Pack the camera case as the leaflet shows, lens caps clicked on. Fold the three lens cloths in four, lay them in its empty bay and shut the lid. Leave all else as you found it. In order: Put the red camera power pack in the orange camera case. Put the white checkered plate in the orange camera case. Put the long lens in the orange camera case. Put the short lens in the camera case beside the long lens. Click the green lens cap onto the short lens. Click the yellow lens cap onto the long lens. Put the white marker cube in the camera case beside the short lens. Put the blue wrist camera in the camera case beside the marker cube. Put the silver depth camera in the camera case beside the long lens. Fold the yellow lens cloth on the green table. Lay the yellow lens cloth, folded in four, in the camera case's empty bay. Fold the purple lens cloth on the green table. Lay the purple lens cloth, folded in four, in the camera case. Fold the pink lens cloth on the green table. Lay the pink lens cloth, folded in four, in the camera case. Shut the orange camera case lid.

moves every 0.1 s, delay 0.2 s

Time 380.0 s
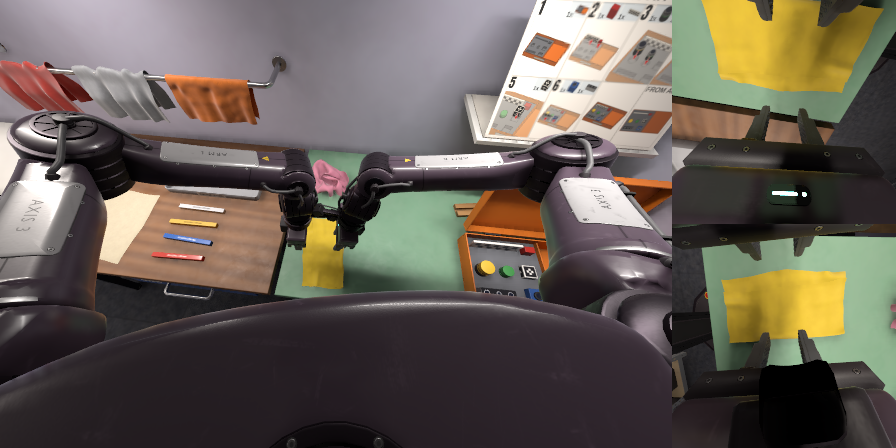C562 R499656319475597501501499600040e586567309 L471657319488599500499500400040e416554302 E494562

hold
R501513499500500499500 L505513499500500494500
R502526499500500497500 L509526499500500488500
R502531499499500496500e487512502 L509531499500500486500
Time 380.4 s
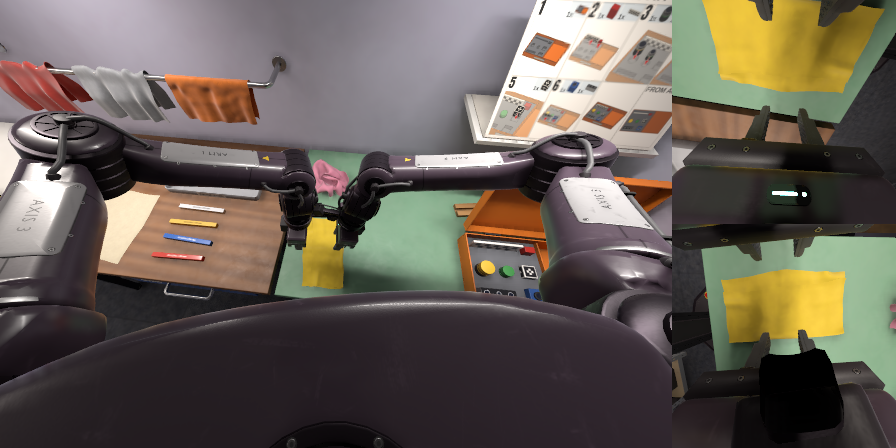C562 R499657319475597501501499600040e586567309 L471658319489599500499500400040e416554303 E494562

R501531499499500497500e487510502 L508530500501500486500
R501528499 L506527499501500491500
R501523499 L502522499
R501512499501500500500 L501513499500500499500
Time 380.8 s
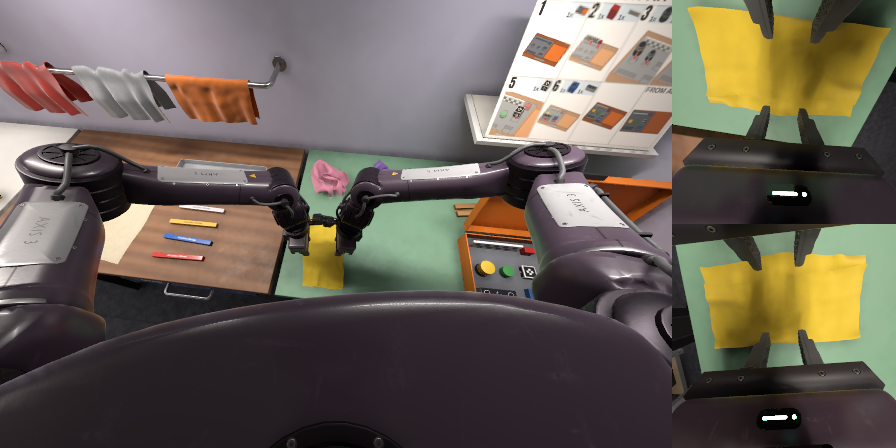C562 R500671319480598499501501600040e582572309 L475671319508600500499500400040e410563298 E494562

R501503499
hold
hold
R500500499
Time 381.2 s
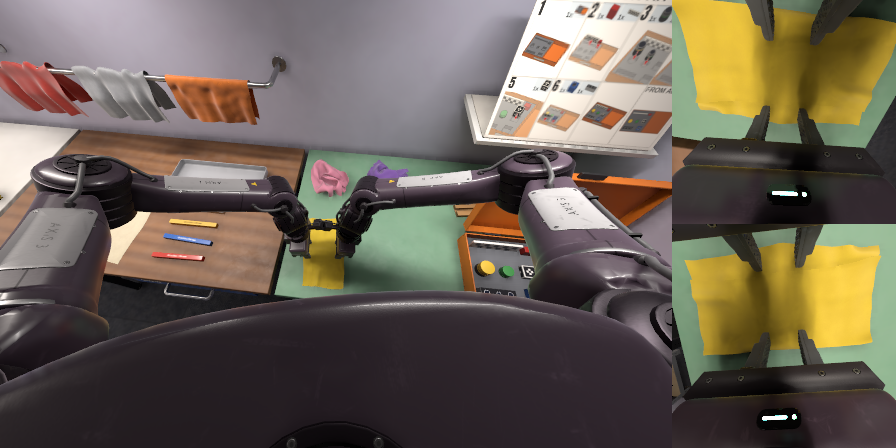C562 R500676319480598500501500600040e580575309 L475676319510599500499500400040e409567297 E494562

R500501499 L500501499
R500502499 L500502499
R500503499 L500502499
R500503499 L500502499
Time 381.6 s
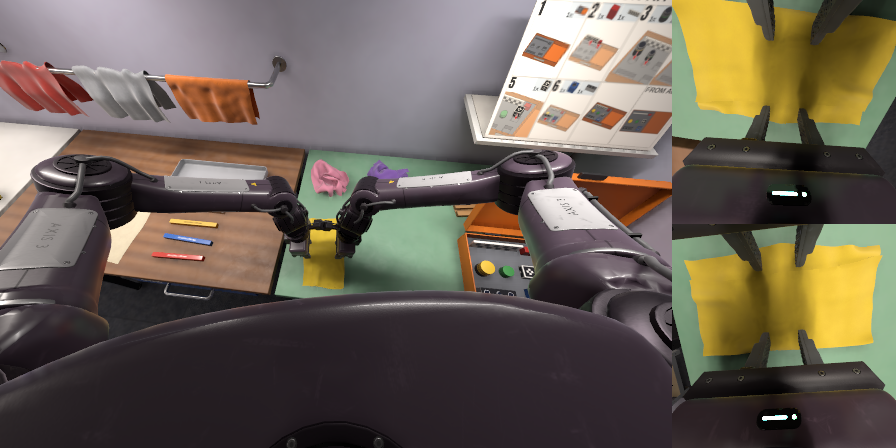C562 R500676319480598500501500600040e580575309 L475677319510599500499500400040e409567297 E494562

R501502499 L500502499
R501503499 L500503499
hold
R501503499500500500490 L500503499500500500490
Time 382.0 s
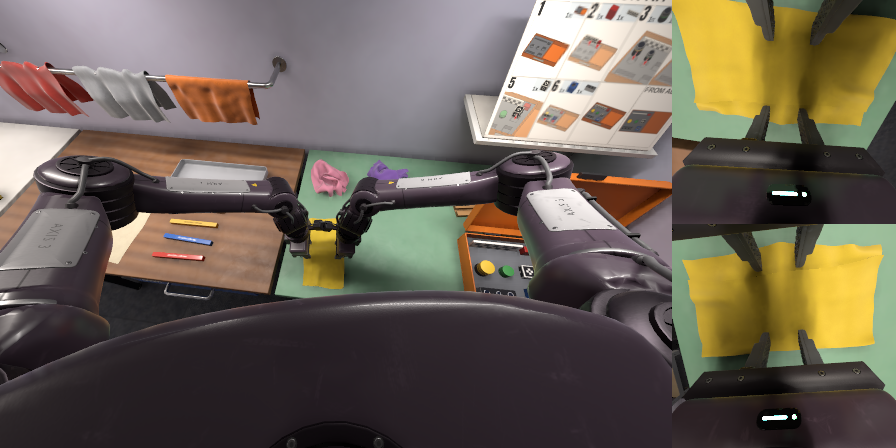C562 R500677319480598500501500600040e580576309 L475677320510599500499500400040e410567298 E494562

R500503499500500500490 L500503499500500500490
R501502499500500500490 L500502499500500500490
hold
hold
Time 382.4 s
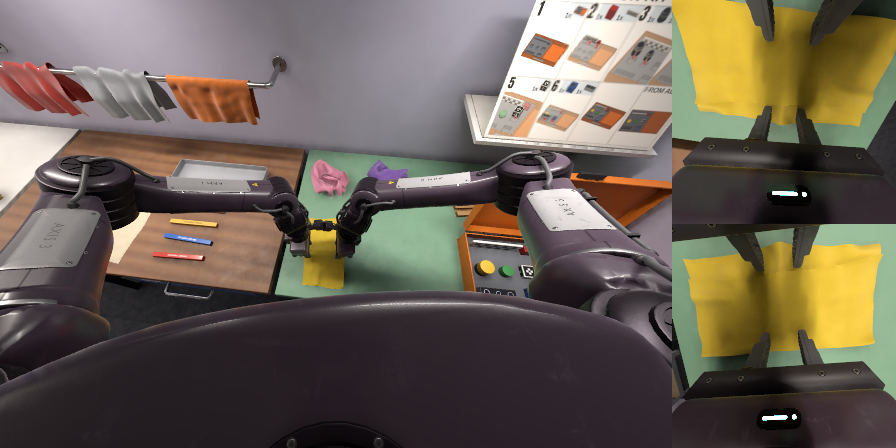C562 R500677319480598500501500600033e580576309 L475677320510600500499500400030e410567298 E494562

hold
R501503499500500499491 L499502499500500500492
hold
R501502499
hold
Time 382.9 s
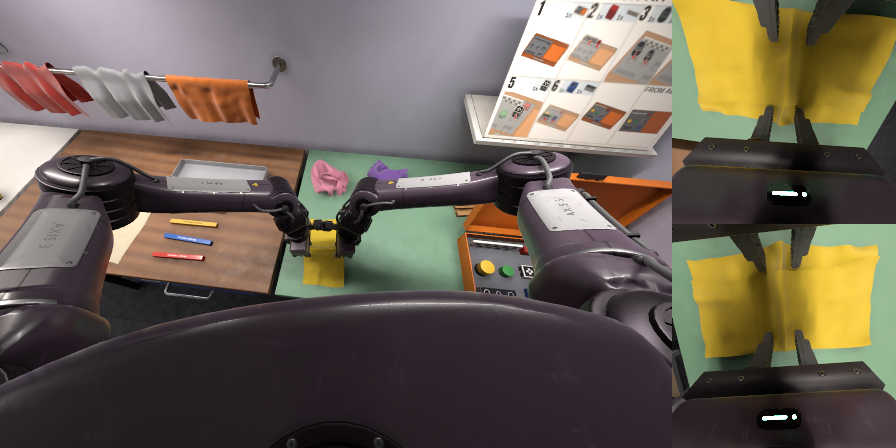C562 R500677319480598500501500600030e580576309 L475677320510600500499500400030e410567298 E494562

hold
hold
R501503499500500500492 L499502499500500500492
hold
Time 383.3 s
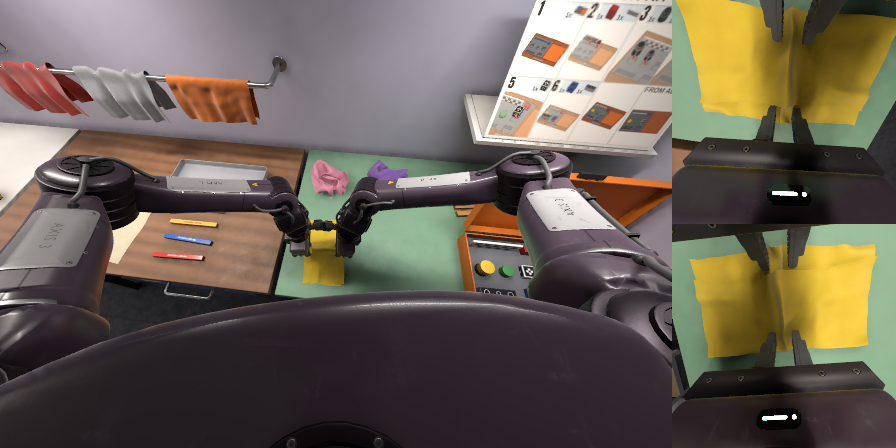C562 R500677319480598500501500600022e580576309 L475677320510600500499500400022e410567298 E494562

R501502499
hold
R501502499500499500494 L499502498500499500494
R501503499
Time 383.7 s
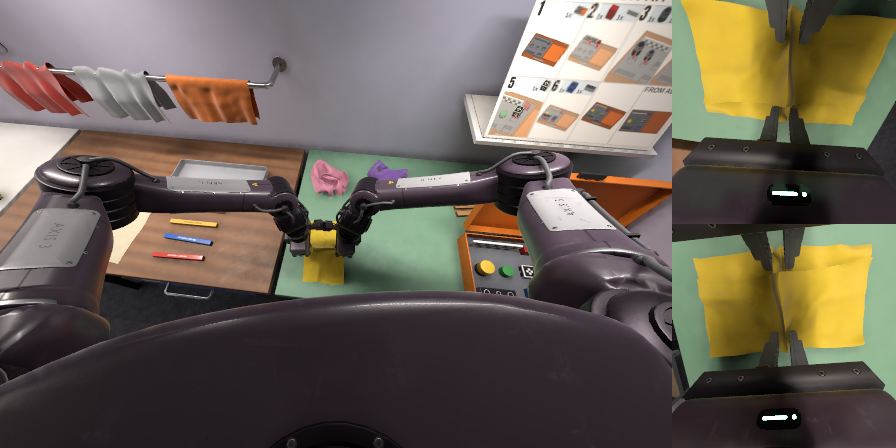C562 R500677319480598500501500600014e580576309 L475677320510600500498500400014e410567298 E494562

hold
R501502499 L499503499
R501502499500500500495 L499503499500500500495
hold
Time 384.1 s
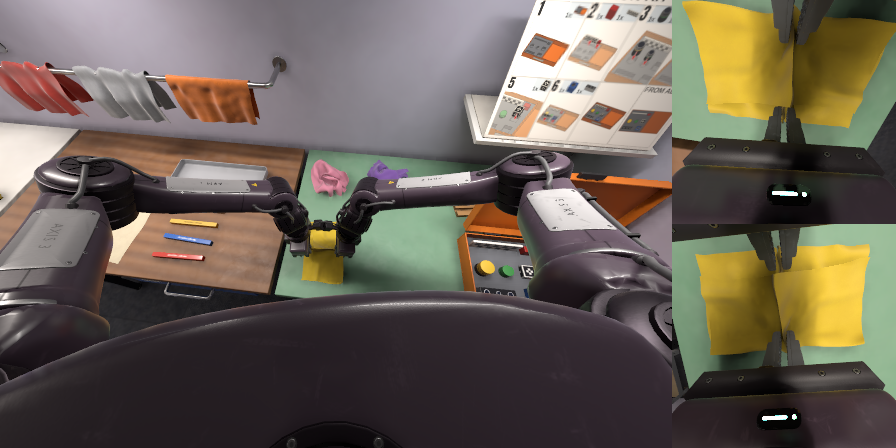C562 R500677319480598500500500600008e580576309 L475677320510599500499500400007e410567298 E494562

R501503498 L499502498
hold
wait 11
R501494499499501499500 L499493499
R501485499 L499484499
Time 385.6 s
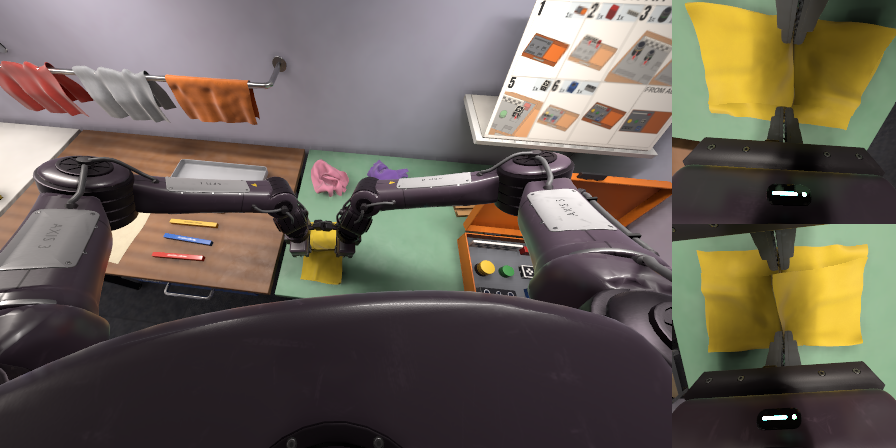C562 R500677319479598500500500600002e580576309 L475677320510599500499501400002e410567298 E494562

R500479499 L500479499
R501479498 L500478498
R501479499 L500478498
R500480500 L500480499499501500500
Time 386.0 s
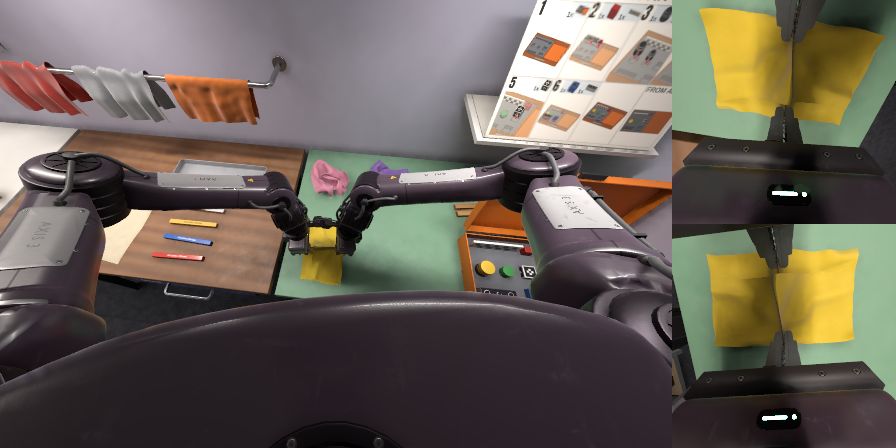C562 R500671319480598500501500600002e581573309 L475672319510599500499500400002e408565297 E494562

R500488499 L500488499
hold
hold
hold
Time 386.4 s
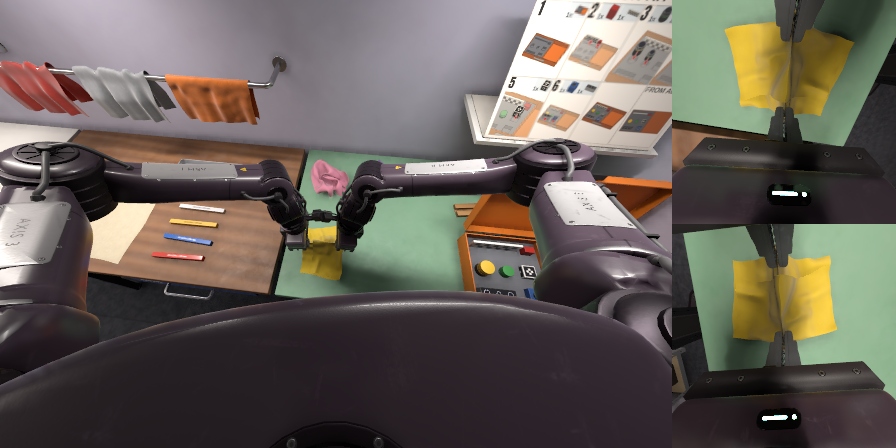C562 R500664319480598500501500600002e583570309 L475664319510599499499500400002e406561297 E494562

R500486499 L500487499
R500472499 L500473499
R500467499e502483504 L501468499501499501500e497482501
R500468499 L501469499e500482502
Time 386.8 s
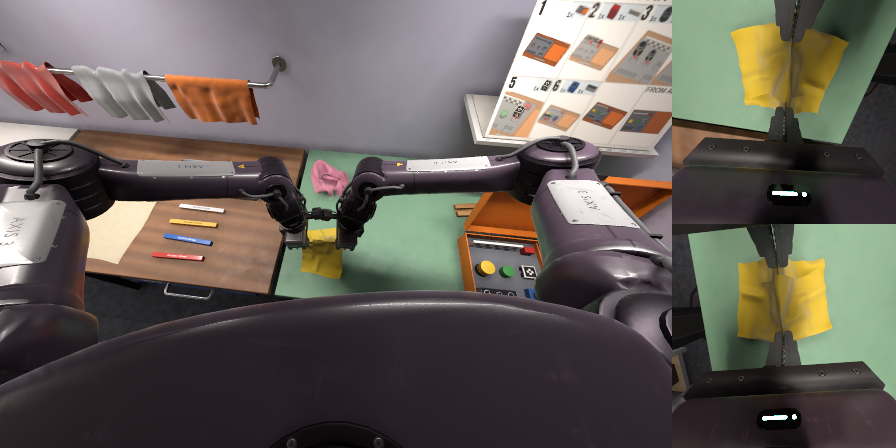C562 R500660319480598500501500600002e583569309 L475660319510599500499500400002e406560297 E494562

R500469499 L500469500e497482500
R499469499500501500500 L500469500
R496470497500505499500 L498471501500505501500
R493472496500509499500e493482506 L495472503500510502500
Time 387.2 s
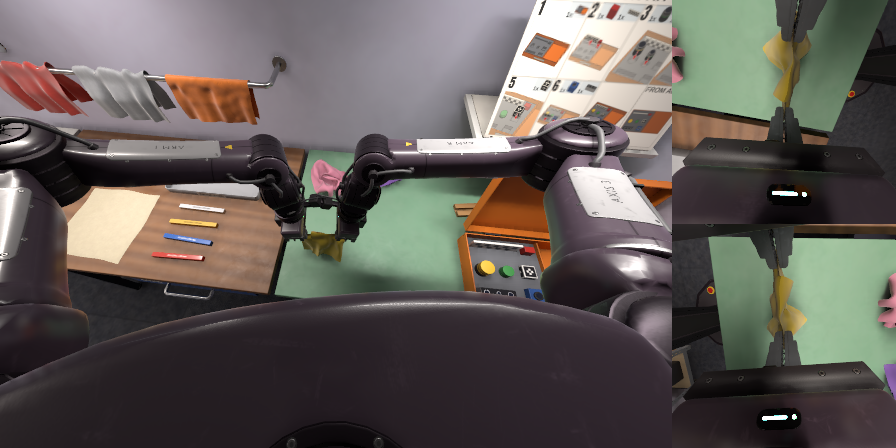C562 R500646319480598500501500600002e585562311 L475646319509600501499501400002e404552297 E494562

R492474495500511499500e489476507 L493473504500511502500e503477500
R492474495500511499500e488474507 L493474504500511502500e505471500
R492474494500511499500e488474506 L494474504500511502500e506469499
R493475495500511499500e489474504 L495475504500511502500e506471498
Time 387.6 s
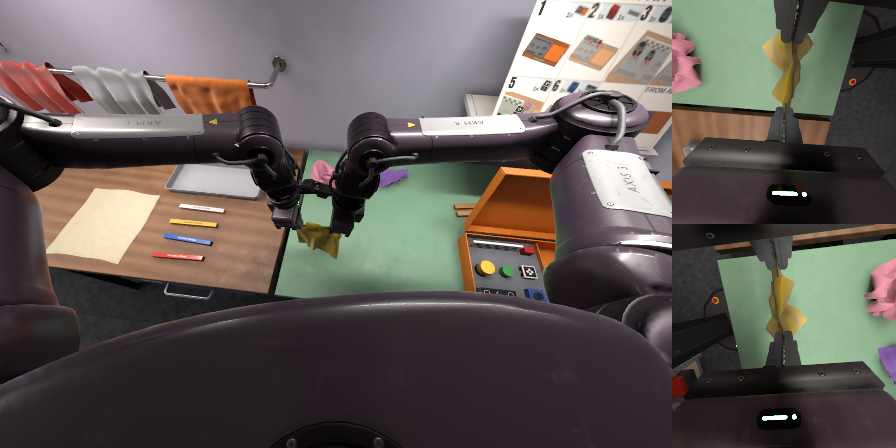C562 R497634318481598503515500599002e582554313 L473634321507600500486501401002e403543296 E494562

R496485496e493484502 L497484502500507502500e504482499
R499495498500502500500
hold
hold
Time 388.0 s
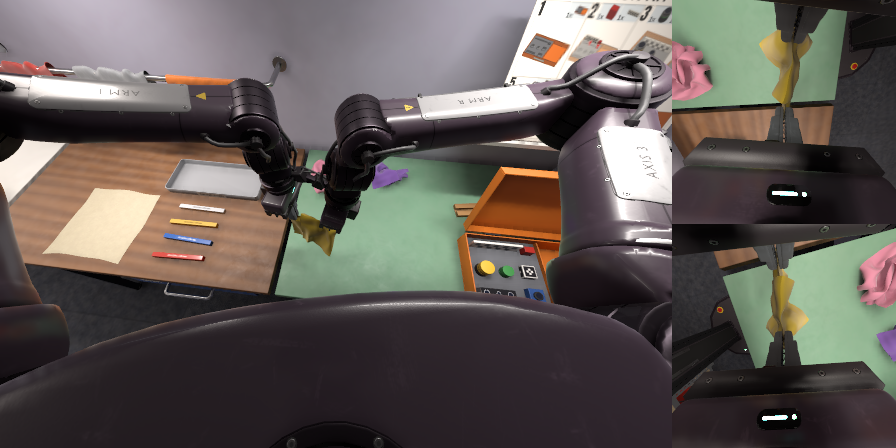C562 R495626316483598505527500596002e578544315 L471626323504600499473500404002e405532296 E494562

hold
hold
hold
hold
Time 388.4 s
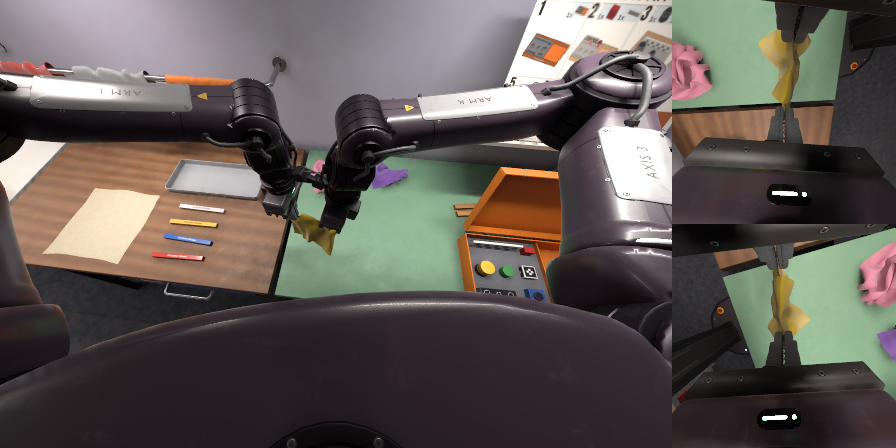C562 R495626316483598505527500596002e578544314 L471626323504600499474500404002e405532295 E494562

B501499496
B502497490
B502495482
L502500500500500500500 B503494474
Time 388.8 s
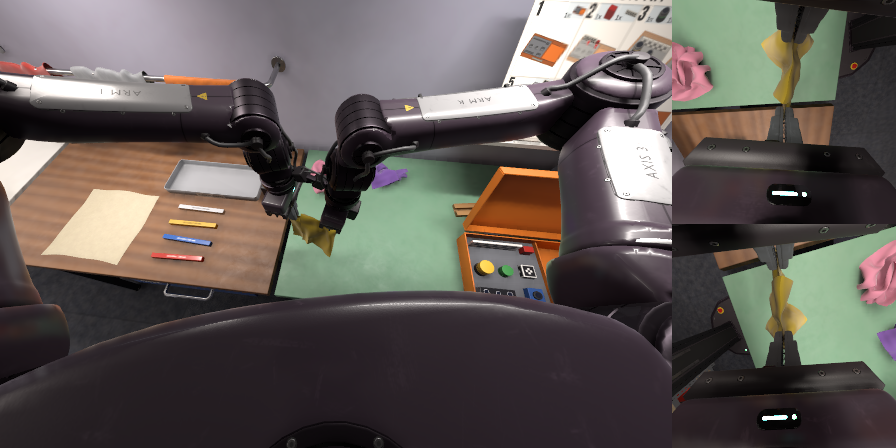C562 R495626316483598505527500596002e578544315 L471626323504600499474500404002e405532295 E494562

L502499499 B505492466
B506490460
B506488454
B507487447
